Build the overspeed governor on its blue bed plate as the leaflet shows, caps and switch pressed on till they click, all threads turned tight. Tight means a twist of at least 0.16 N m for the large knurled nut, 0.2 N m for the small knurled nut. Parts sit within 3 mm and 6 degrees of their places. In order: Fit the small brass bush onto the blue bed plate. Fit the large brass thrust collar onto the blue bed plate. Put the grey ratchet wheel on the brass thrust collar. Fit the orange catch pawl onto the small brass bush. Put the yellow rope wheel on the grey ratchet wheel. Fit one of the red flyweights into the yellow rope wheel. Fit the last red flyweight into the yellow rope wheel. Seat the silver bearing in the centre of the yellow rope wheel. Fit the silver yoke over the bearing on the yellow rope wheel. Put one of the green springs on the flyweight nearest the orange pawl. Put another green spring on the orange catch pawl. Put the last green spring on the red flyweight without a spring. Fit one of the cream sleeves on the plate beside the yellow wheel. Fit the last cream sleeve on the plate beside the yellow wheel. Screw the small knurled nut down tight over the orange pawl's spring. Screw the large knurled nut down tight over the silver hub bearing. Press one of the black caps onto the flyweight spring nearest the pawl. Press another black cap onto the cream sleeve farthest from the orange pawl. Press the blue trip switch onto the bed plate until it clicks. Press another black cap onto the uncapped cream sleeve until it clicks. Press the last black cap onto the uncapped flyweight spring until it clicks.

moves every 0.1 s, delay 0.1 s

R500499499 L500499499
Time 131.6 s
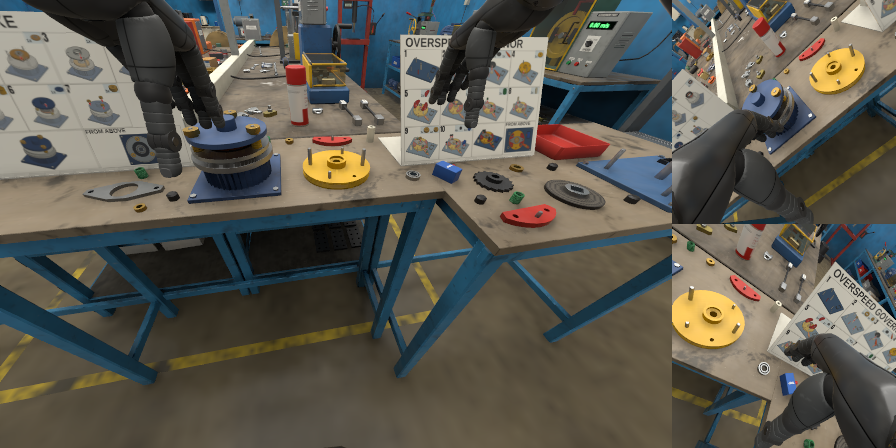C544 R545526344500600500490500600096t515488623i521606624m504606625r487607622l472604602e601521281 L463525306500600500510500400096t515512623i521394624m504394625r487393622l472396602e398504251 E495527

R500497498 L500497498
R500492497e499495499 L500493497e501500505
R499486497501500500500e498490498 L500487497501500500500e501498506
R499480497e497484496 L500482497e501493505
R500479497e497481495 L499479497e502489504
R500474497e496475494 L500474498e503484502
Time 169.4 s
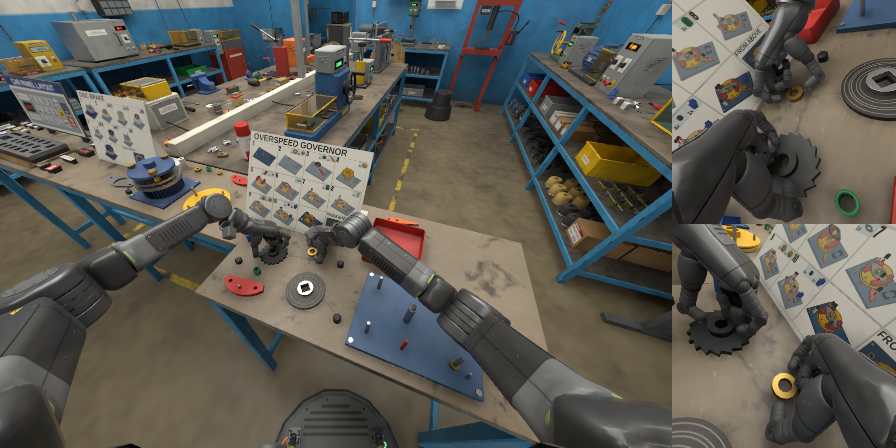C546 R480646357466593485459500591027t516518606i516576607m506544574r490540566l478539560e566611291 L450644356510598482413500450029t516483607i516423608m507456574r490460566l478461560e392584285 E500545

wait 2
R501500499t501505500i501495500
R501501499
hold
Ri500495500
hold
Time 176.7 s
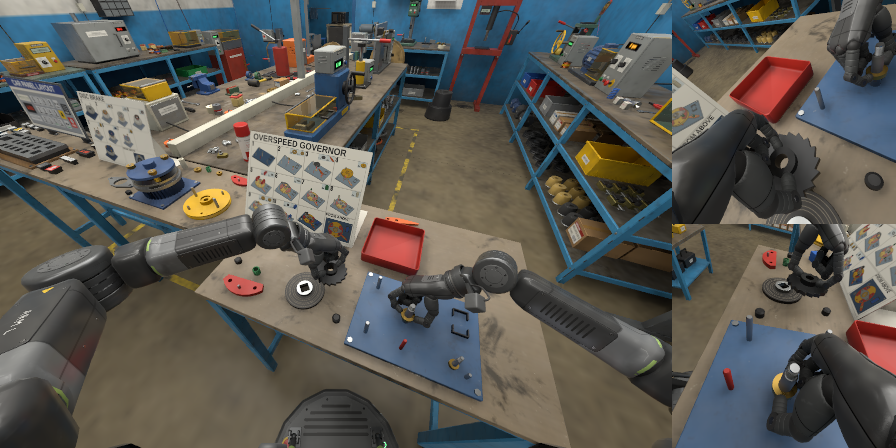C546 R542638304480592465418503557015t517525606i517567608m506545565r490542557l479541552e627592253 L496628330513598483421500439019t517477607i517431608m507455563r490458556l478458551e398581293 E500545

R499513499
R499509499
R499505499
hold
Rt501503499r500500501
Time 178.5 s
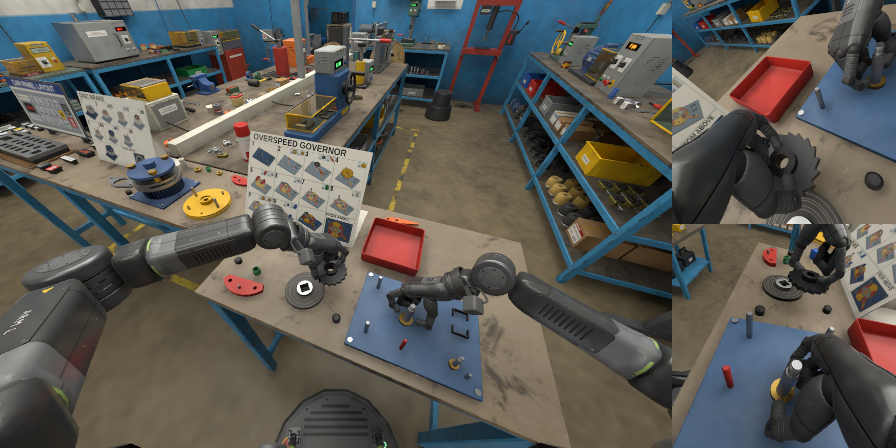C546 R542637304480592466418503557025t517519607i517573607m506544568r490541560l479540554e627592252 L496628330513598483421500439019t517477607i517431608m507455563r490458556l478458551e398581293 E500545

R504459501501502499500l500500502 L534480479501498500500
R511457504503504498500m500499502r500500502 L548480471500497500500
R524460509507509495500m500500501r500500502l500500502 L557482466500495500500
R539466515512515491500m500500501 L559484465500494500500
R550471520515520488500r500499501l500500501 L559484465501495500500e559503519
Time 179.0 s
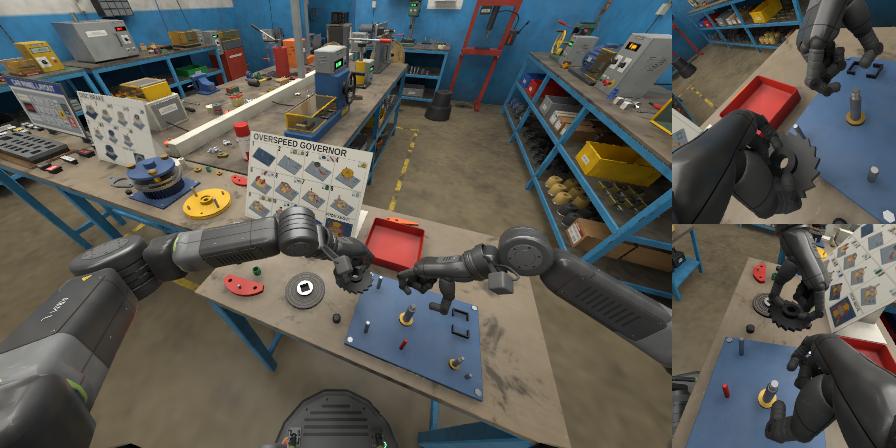C546 R547618306481594472422503562025t517519607i516574607m506543574r490541564l478540558e632582253 L515621320513598484424500435019t517477607i517431608m507455563r490458556l478458551e412583300 E500545

R554474523516522485500r500499501l500500501 L557486465500495500500e562499516
R547482521513519486500 L549492470500496500500
R535495517509514489500 L535503478500497500500
R521503510505508494500 L520508487
R508503505502503497500
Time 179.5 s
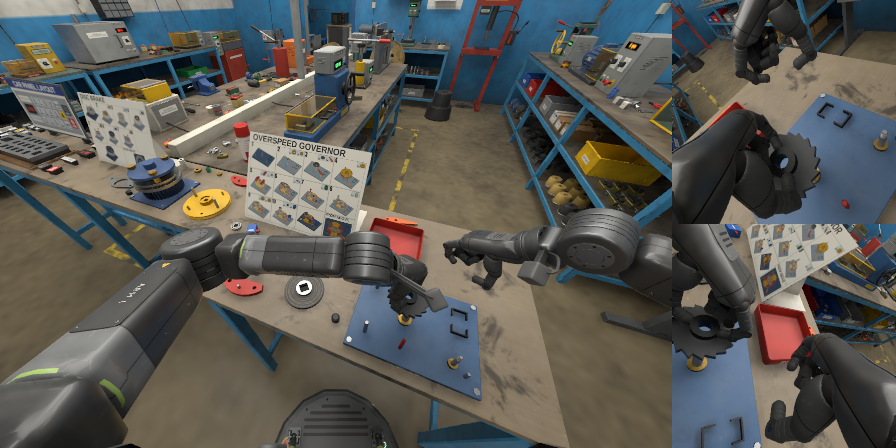C546 R571608319497600498446500584025t517519607i516574607m506544574r490540566l478539559e637558242 L541617306514598485429499430019t517477607i517431608m507455563r490458556l478458551e438585307 E500545

hold
hold
L499498499
hold
L499499500500500499500
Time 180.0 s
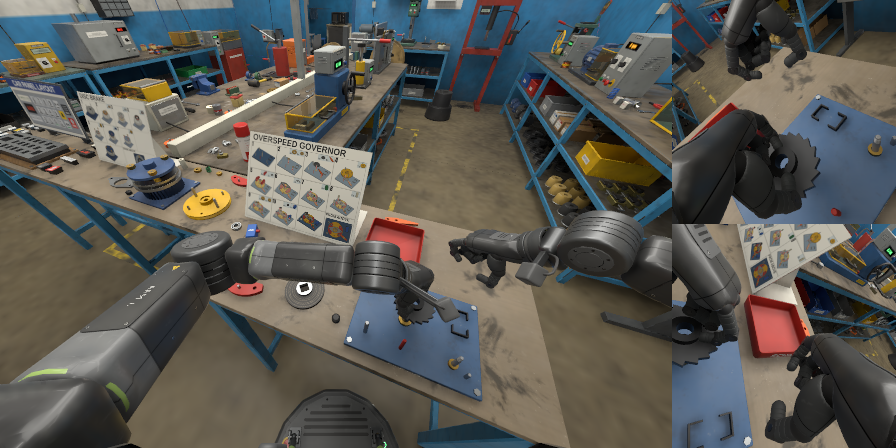C546 R574609320500600500449500586025t517519607i516574607m506544574r490540566l478539559e638557241 L543619304514598485429500429019t517477607i517431608m507455563r490458556l478458551e441586307 E500545

L498500500500500498500
L498502500
R498499499 L498504499
L499505500
L499505500
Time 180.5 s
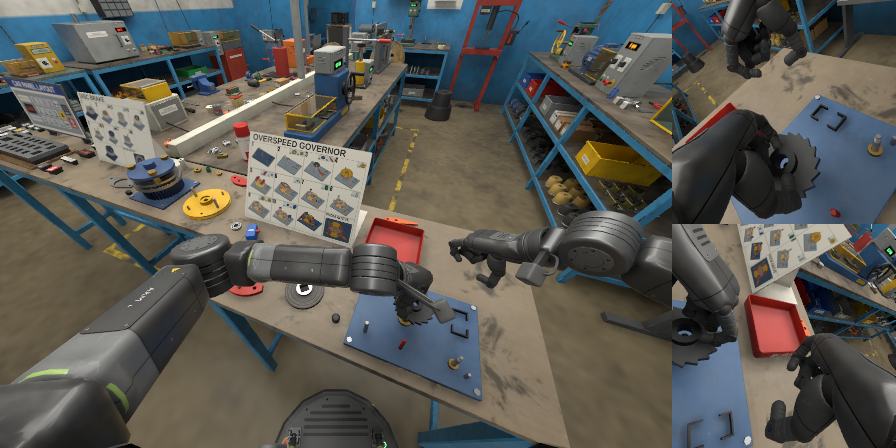C546 R574609320500600500449500586025t517519607i516574607m506544574r490540566l478539559e638557241 L543621304516598485429501429019t517477607i517431608m507455563r490458556l478458551e440587306 E500545

L499508500
L499512499
L499517499
L499520500
L499522500
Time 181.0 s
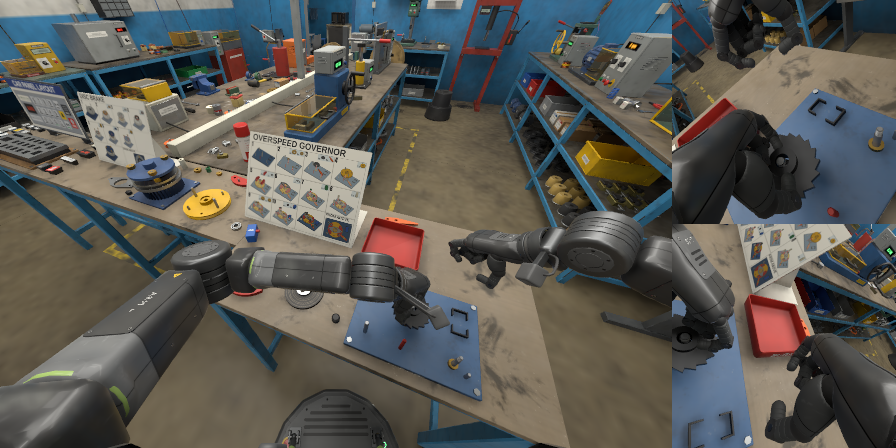C546 R574609320500600500449500586025t517519607i516574607m506544574r490540566l478539559e638557241 L543627304516598485429501429019t517477607i517431608m507455563r490458556l478458551e439591304 E500545

L499521499
L499519499
L499515500
L499510499e500503498
L499504499e501500500
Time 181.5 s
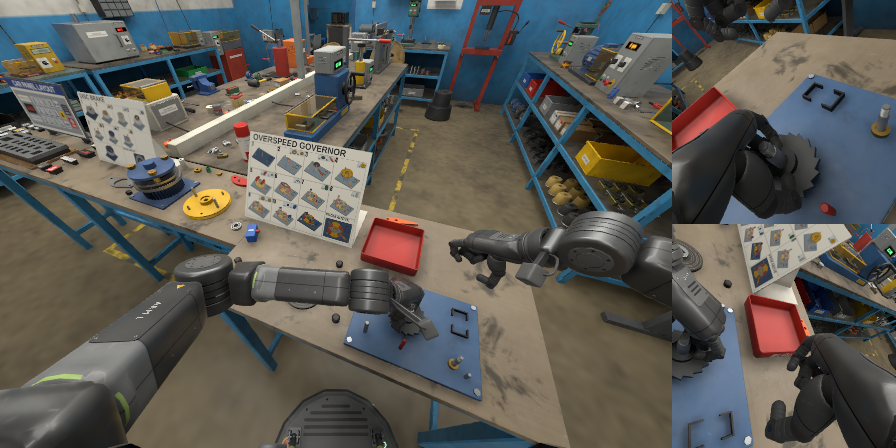C546 R574609320500600500449500586025t517519607i516574607m506544574r490540566l478539559e638557240 L543638304516598485429501429019t517477607i517431608m507455563r490458556l478458551e438596301 E500545

Le501499501
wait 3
L500500499t501492497i501509497
Lt501500500i500501500
Lt500501500i500499500
Lt500502500i500498500
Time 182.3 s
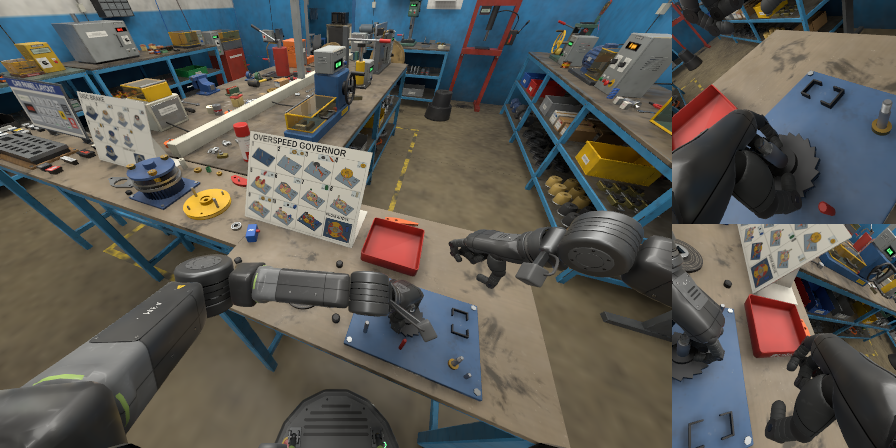C546 R574609320500600500449500586025t517519607i516574607m506544574r490540566l478539559e638557241 L543639304516598485429501429020t517477607i517430609m507455563r490458556l478458551e439596301 E500545

Lt499503500i500498500
Lt499503500i499497500
Lt498505500i499494499m500501505r500500503l500501503
L499499499i499494499r500501504
L499495499t499504500i500497499m500501511r501503505l501502506
L499490499m500500508r500501505l500501503
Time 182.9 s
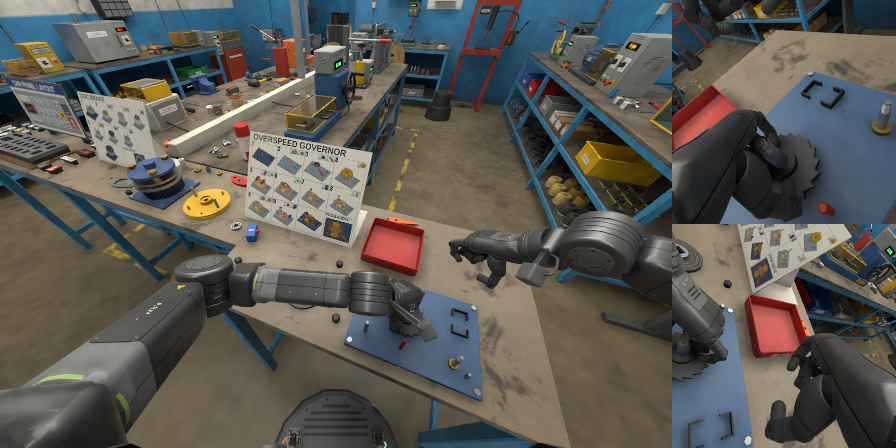C546 R574609320500600500449500586025t517519607i516574607m506544574r490540566l478539559e638557240 L543639304516598485429501429029t515483607i516423608m506456566r490459559l478459554e439596301 E500545

L500485499t501499500i500501500m500499509r500500504l500500503
L500480500t501498499i500501500m499499507r500499503l500500502
L500475499m499499505r500500502
L499472499t500499500m500500503r500500502
L499471499t500499500m500500502l501500501e504484508
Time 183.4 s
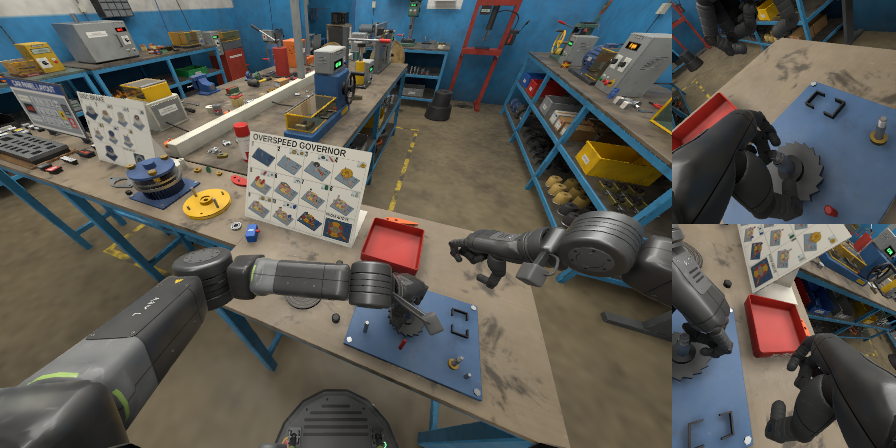C546 R574609320500600500449500586025t517519607i516574607m506544574r490540566l478539559e638557240 L543630304516598485429501429028t516482606i516424607m506455579r490460565l478460558e439593303 E500545

L498474500m500501496e503484508
L499483500m500501495
L499493500l500501501
R499499500 Lm500500498
hold
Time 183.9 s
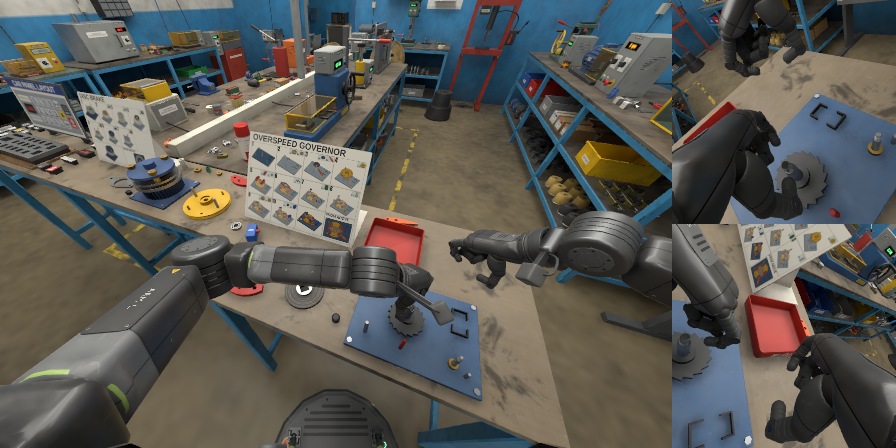C546 R574609320500600500449500586025t517519607i516574607m506544574r490540566l478539559e638557241 L543622304516598485429501429026t516481606i516424607m506456575r490460566l479461560e440588306 E500545

hold
hold
hold
L499499501
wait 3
R496499515500503500500t500498500i500502500
R493500533500507500500e490555531
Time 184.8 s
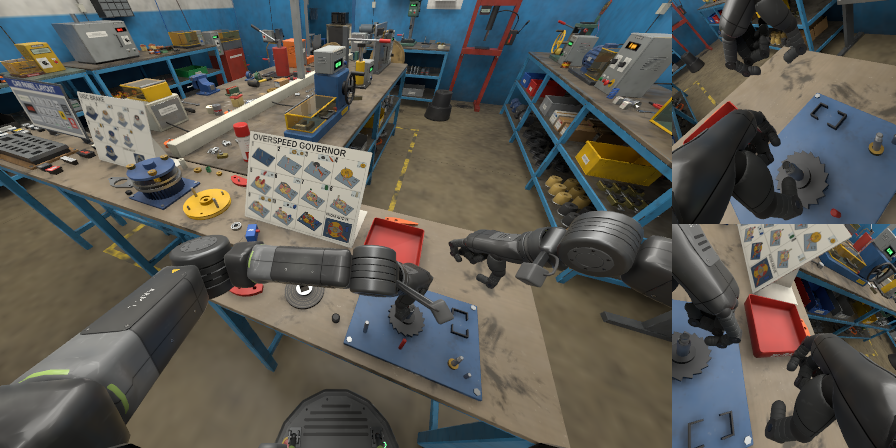C546 R574609320500600500449500586025t517519607i516574607m506544574r490540566l478539559e638557241 L543622305516598485429501429026t516481606i516424607m506456574r490460566l479461560e440588306 E500545

R489507551500511500500e478571549
R487515560500515499500
R485521564500518499500
R485521565501520499500
R486520564501521499500
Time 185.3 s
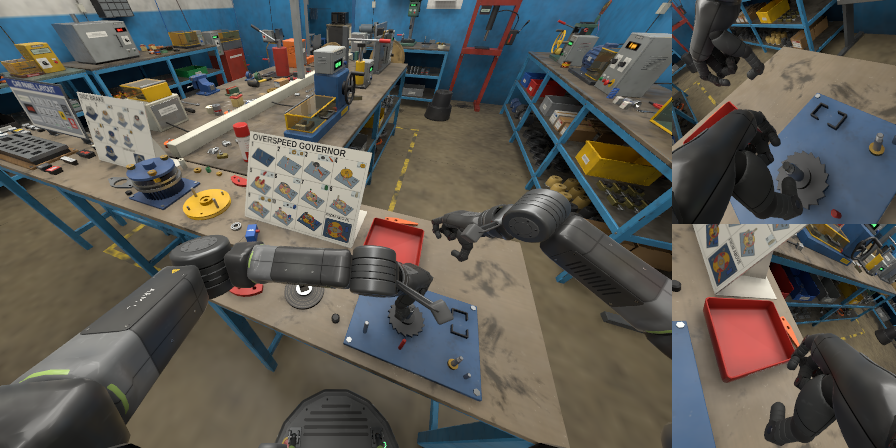C546 R569615344499600499467501594028t517517607i516576607m506544574r490540566l478539559e626586263 L543622305516598485429501429026t516481606i516424607m506456574r490460566l479461560e439588305 E500545

R486521564501522499500 L499499498
R486521564501522499500
R487522564501522499500
R487522563502519499500
R488523558502516499500
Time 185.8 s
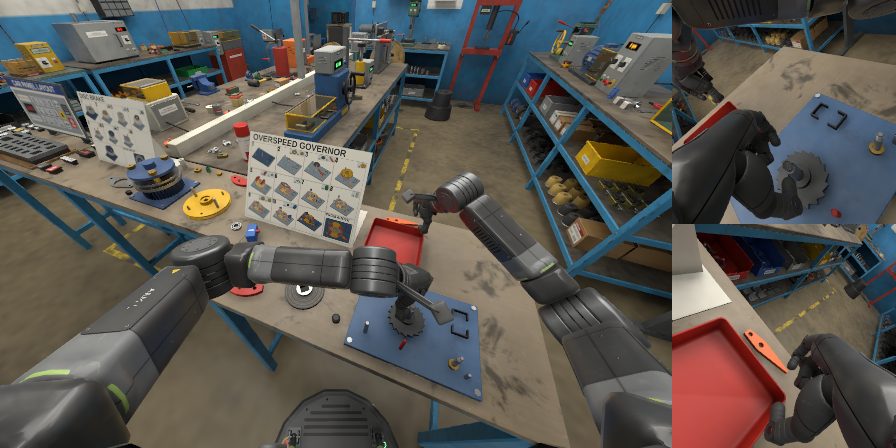C546 R562626376500600499503501600028t517517607i516576607m506544574r490540566l478540559e601596287 L543622304516598485429501429026t516481606i516424607m506456574r490460566l479461560e440588305 E500545

R491524543502512499500
R495524527502508499500
R498516512501504500500
R500506504501502500500
hold
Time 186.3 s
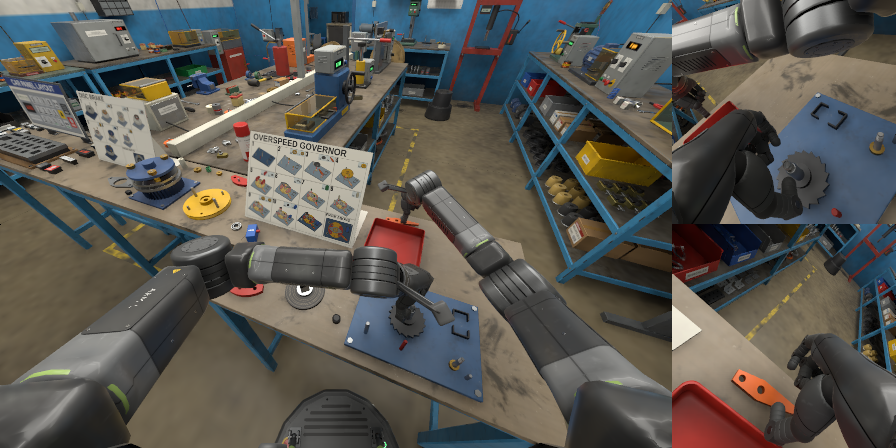C546 R558637395500600499521501598028t517517607i516576607m506544574r490540566l478540559e583595299 L543622304516598485429501429026t516481606i516424607m506456574r490460566l479461560e441588305 E500545

hold
hold
R498506499
R498513499501500500500
R498517498t499500500
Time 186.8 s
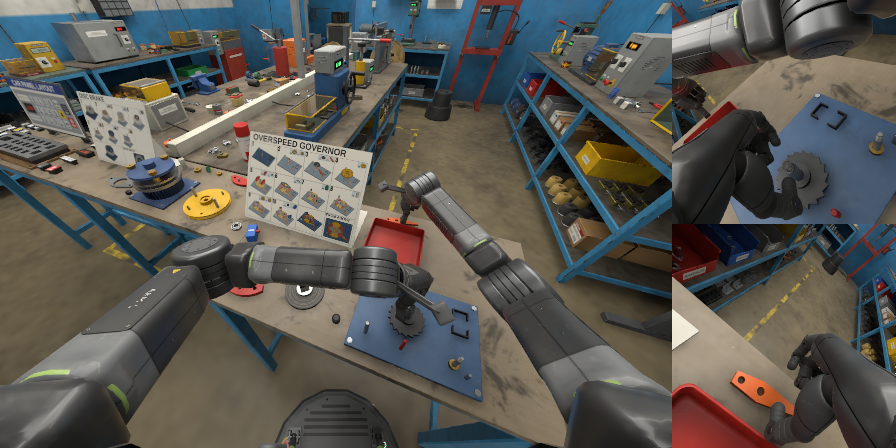C546 R558638396500600500522500598028t517517607i516576607m506544574r490540566l478540559e582596299 L543622304516598485429501429026t516481606i516424607m506456574r490460566l479461560e440588305 E500545

R498514499
R499511499
R499508499
R499505499
R499502499
